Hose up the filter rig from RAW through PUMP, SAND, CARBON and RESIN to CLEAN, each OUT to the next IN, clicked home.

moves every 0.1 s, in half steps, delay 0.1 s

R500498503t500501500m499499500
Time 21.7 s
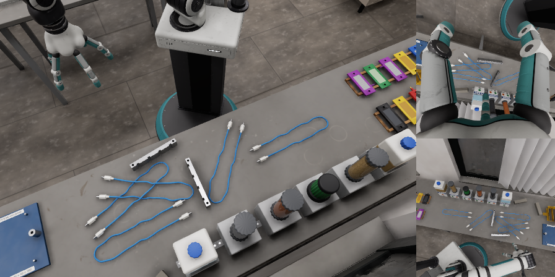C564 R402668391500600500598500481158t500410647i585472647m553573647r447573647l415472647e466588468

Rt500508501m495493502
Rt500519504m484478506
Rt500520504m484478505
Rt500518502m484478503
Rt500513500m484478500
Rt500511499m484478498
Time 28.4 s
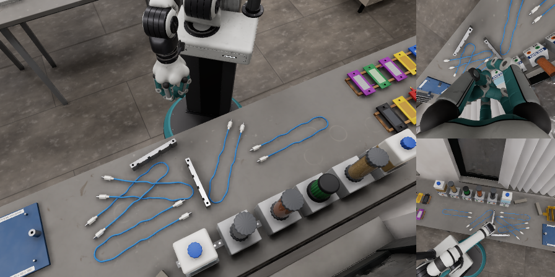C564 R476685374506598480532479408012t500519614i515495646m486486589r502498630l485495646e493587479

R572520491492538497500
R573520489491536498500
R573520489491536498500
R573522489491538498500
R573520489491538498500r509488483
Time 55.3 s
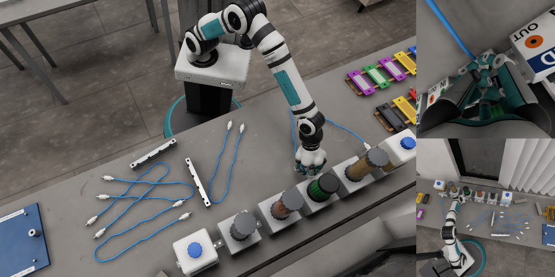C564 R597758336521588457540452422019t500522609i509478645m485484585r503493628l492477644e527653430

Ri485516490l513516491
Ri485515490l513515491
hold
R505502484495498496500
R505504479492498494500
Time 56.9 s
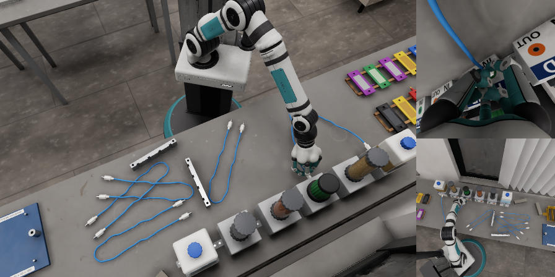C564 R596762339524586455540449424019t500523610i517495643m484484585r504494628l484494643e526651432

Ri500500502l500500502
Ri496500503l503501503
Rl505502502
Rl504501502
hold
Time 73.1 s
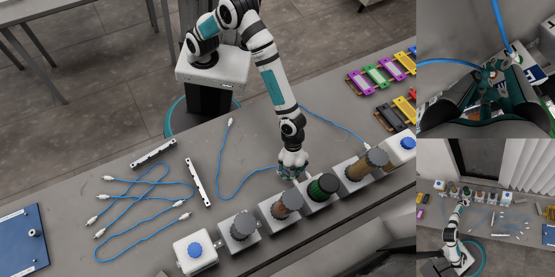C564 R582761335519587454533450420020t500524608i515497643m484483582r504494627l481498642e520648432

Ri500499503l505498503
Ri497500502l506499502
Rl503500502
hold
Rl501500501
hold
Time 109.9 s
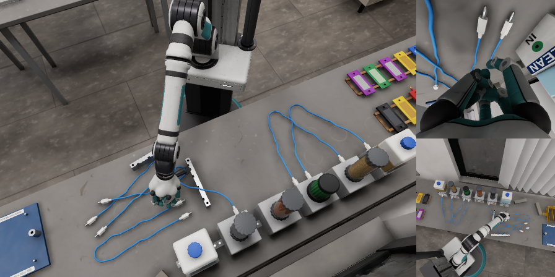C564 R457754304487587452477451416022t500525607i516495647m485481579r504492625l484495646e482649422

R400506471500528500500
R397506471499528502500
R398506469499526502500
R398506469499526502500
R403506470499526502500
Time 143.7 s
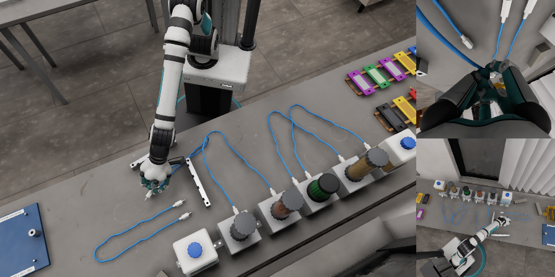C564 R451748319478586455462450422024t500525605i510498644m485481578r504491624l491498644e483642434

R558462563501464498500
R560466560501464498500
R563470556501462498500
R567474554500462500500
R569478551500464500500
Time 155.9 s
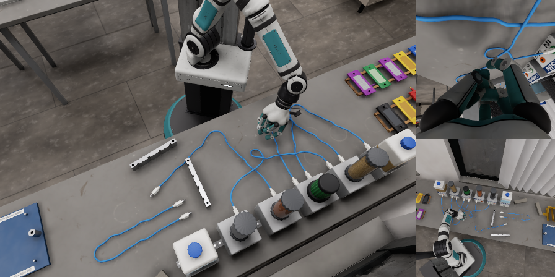C564 R555753377468587462445450433024t500525605i516495646m484481578r505491624l484495646e512638454

R496498499 B513482500
B519475501
B524469501
B528464500
B531458500
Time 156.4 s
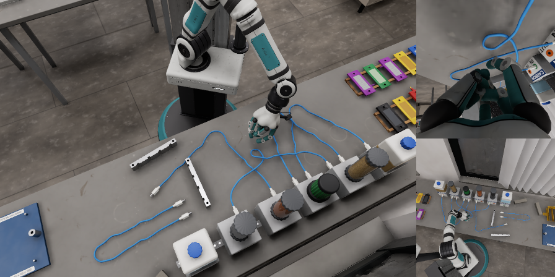C564 R541753370468587462445450433024t500525605i516495646m484481578r505491624l484495646e496638446

B534453500
B537450500
B539447500
B541445501
B542444501
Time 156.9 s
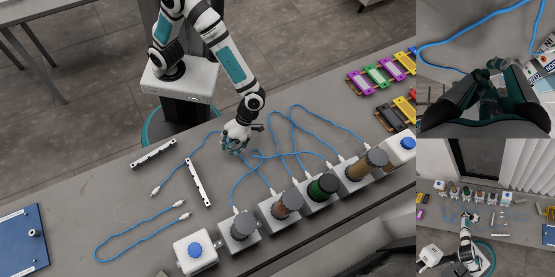C564 R515753357468587462445450433024t500525605i516495646m484481578r505491624l484495646e472638435

B542445500
B541445500
B540447500
B537450501
B535454500
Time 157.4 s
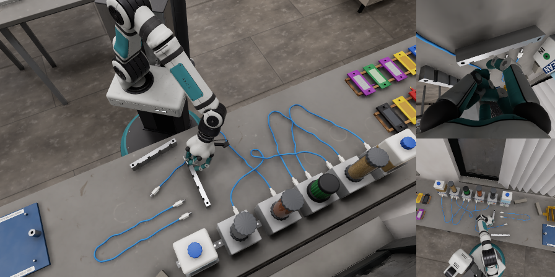C564 R478753339468587462445450433024t500525605i516495646m484481578r504491624l484495646e433638415

B531458500
B528463500
B523469501
B518475500
B513482500
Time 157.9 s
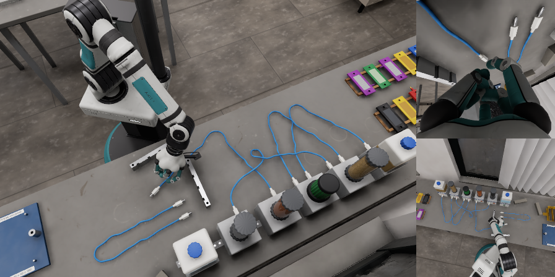C564 R455753328468587462445450433024t500525606i516495646m484481578r505491624l484495646e412638405

B508489500
hold
hold
hold
hold
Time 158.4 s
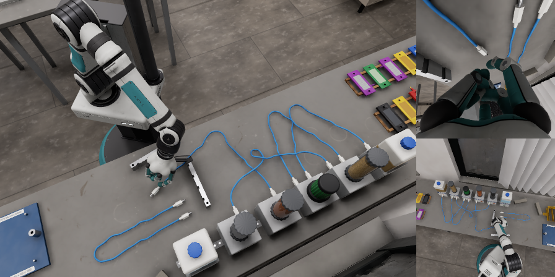C564 R451753326468587462445450433024t500525605i516495646m484481578r504491624l484495646e408638404

hold
R497530500
R498560499
R500568497
R498560499498500499500
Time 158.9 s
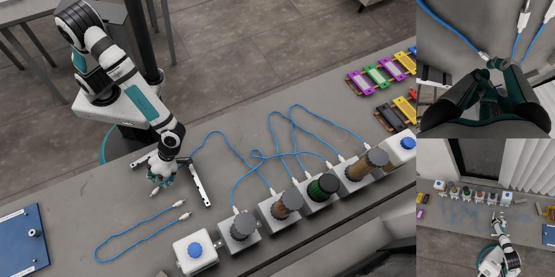C564 R451762326468587462445450433024t500525606i516495646m484481577r505490624l484495646e413640399

R497544500
R496528502
R498512503
R498506503i500499501l500498501
Ri500496502l499496502
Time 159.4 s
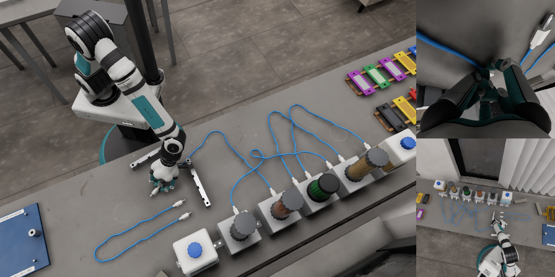C564 R451770326469586461445450433024t500525605i515497646m484481578r505491624l485498646e417642396

Ri501494503l498493503
Ri489498499l512498499
Ri478504486l522504486
Ri480504486l520504486
Ri486502489l513501489
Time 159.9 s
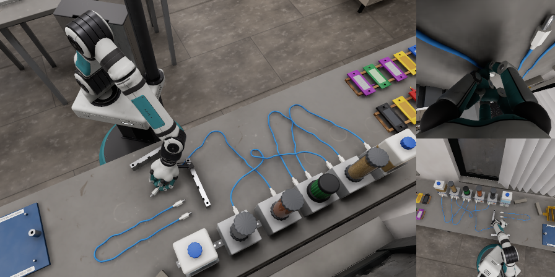C564 R451770326469587461445450433024t500525605i509499645m484481577r505491624l491499645e417642396

Ri487499491l513498491
R497498500
Rl513499492
Ri487500492
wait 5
R500500500
hold
hold
hold
R506470505500498500500
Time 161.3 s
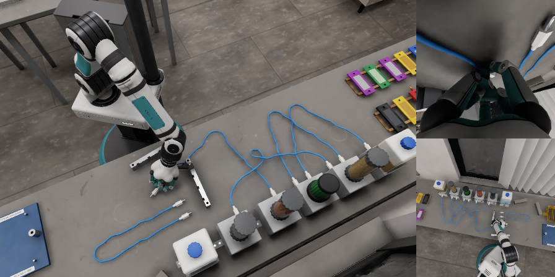C564 R451771326468587461445450433024t500525606i509499643m484481577r505490623l490499643e417643396

R518442509500494500500
R528428516500482500500
R533432519500470500500
R541446523500464500500
R548464523500462500500
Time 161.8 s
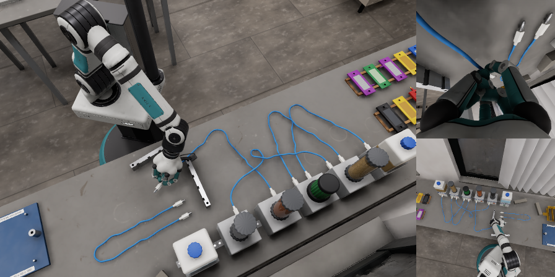C564 R457758328474587457454450427024t500525605i509498643m484481577r505490624l490499643e411638404

R552476521500462500500
R550482520500464500500
R551488518501464498500
R552490514501462498500
R556494509500462500500
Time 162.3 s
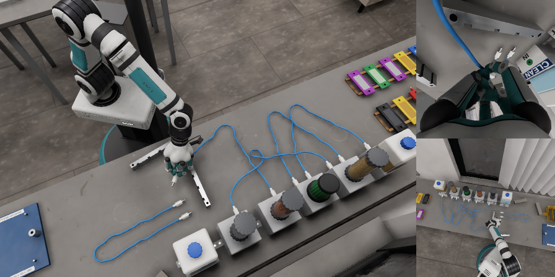C564 R471751334490587451482450415024t500525605i509498643m484481578r504491624l490499643e408637409

R560500502500462500500
R570508490500462500500
R576514474500462497500
R575520453500462497500
R566520434501464498500
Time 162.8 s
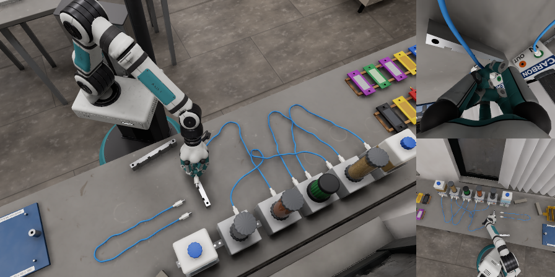C564 R492753331509587451516450415024t500525605i509498643m484481578r504491624l490498643e416640404

R552516419500466500500
R538510411498468499500
R530510420500478497500
R523514435500490497500
R517518458498496499500
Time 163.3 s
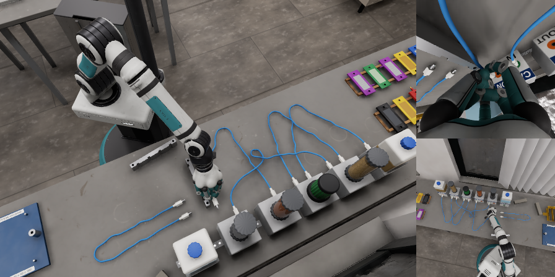C564 R505757312522587455537450422024t500525606i509498643m484481577r505490623l490498643e424647393

R508518476
R502510491
hold
R499498502
hold
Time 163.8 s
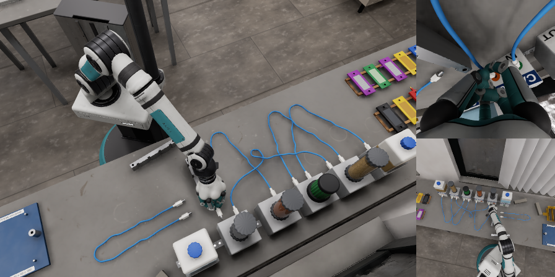C564 R507761305523586455539450423024t500525606i509498643m484481577r505490624l490498643e427651388

hold
R499496502
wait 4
R499500494502500501500
R500502490505500504500
R500502490
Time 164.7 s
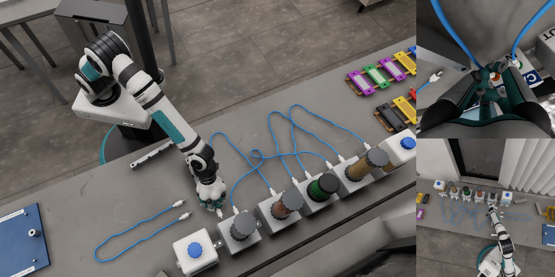C564 R508761304522587456539451422024t500525606i509498643m484481577r505490623l490498643e428651388

R500498493
R502496494
R503496492
R504494488498500499500
R505492484497500498500
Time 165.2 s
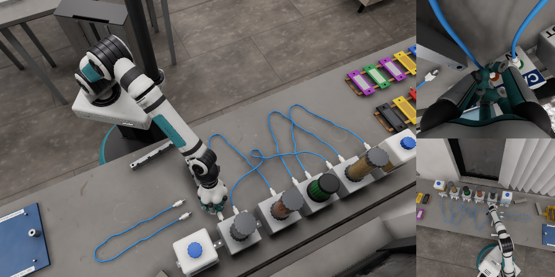C564 R509761302521588457539452422024t500525605i509498643m484481577r505490624l491498643e429653386

R508490476
R513490470
R514490468498500499500
R515490464
R515492464
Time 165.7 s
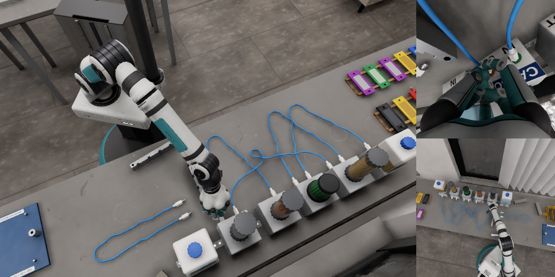C564 R511760297522587456539451422024t500525605i509490644m484481578r504491624l491489644e430655383

R515494464
R512498467
hold
hold
R508502476
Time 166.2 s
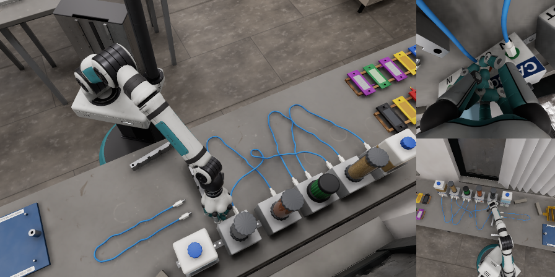C564 R512758294521588457539452421024t500525605i509481644m484481577r504490623l491481644e432658381

hold
hold
R502506491r508492483
R494510508r508491482
R489512522
R485512526
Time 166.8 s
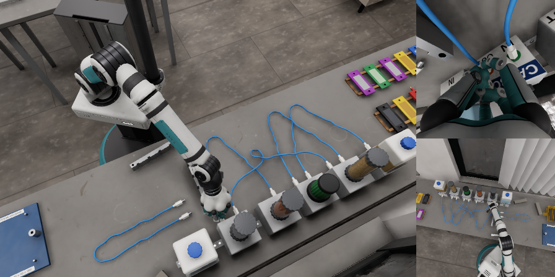C564 R511760297522587456539451422025t500525605i509493644m484481577r504490623l491492644e430655383

R489508519i487504492l513503492
Ri487498493l513498493
hold
hold
Ri511497500l489497500
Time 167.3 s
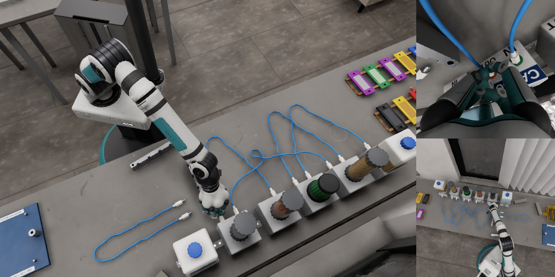C564 R510761298523587455539450423025t500525605i509498643m484481577r504490623l491498643e430654384

hold
Ri511498500l489497500
Ri507498502l494498502
Ri500499503l501499503
Ri497499503l504500503
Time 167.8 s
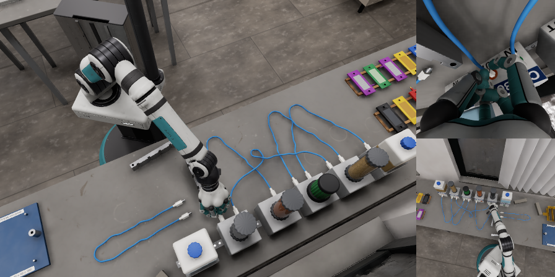C564 R510761299522587455539450422025t500525605i520495644m484481577r504490623l480495644e430654385

Ri495500502
Rl503501501
hold
hold
R493468512500496500500
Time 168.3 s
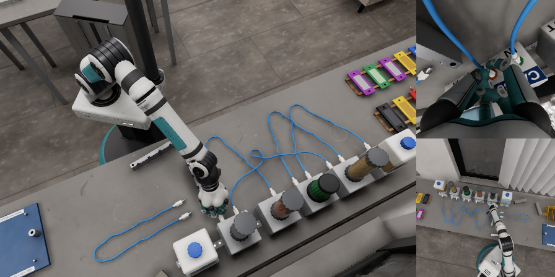C564 R510761299522587455539450422025t500525606i516495647m484481577r504490623l484495647e430654385

R488442523500492500500
R485446531500480500500
R483470530500468500500
R483482530500464500500
R482488531500462500500
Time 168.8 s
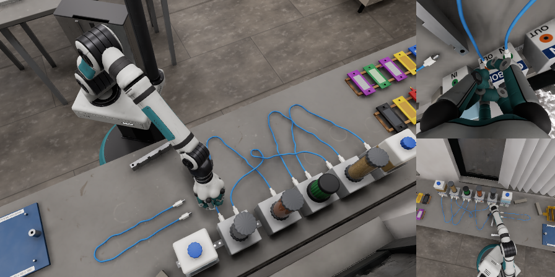C564 R506751306531587461554450433025t500525605i516495646m484481577r504490623l484495647e421646391

R479490529500462500500
R474494525500462500500
R470498517500460500500
R465502507500460500500
R464504495500460500500
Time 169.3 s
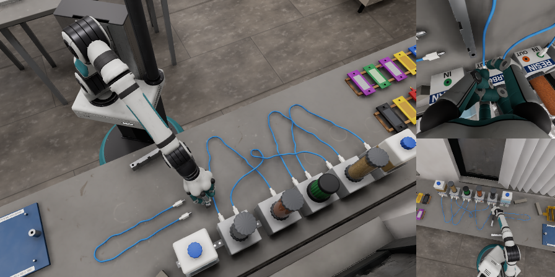C564 R500750312542587473573450453025t500525606i516495646m484481577r504490623l484495647e415643393

R464504491500462500500
R465506487500462500500
R468506483500460500500
R469508482500460500500
R469508482500462500500
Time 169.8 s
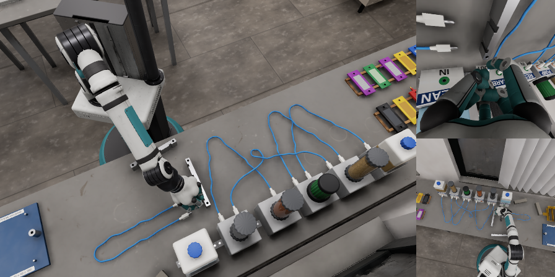C564 R492752308549587489585450482025t500525605i515495646m484481577r504490623l484495647e411644387

R467508481500462500500
R467508481500462500500
R470508480500462500500
R470506480500462500500
R470508480500462500500
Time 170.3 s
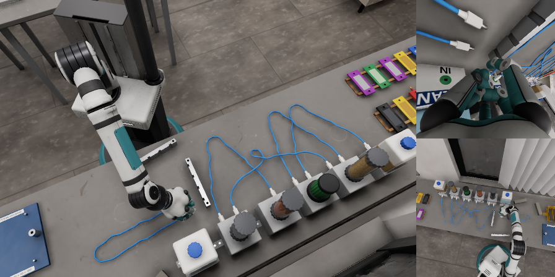C564 R484755303549587508586450513025t500525604i515495646m484481577r504490623l484495647e411649378

R470508480500462500500
R471508479500462500500
R471506479498464499500
R473506483498476499500
R475506487500490500500
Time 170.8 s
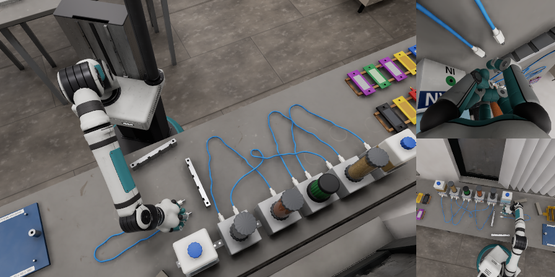C564 R476757297544586524576450541025t500525606i515495646m484481577r504490623l484495647e411657367

R483502492
hold
hold
hold
hold
R499522504
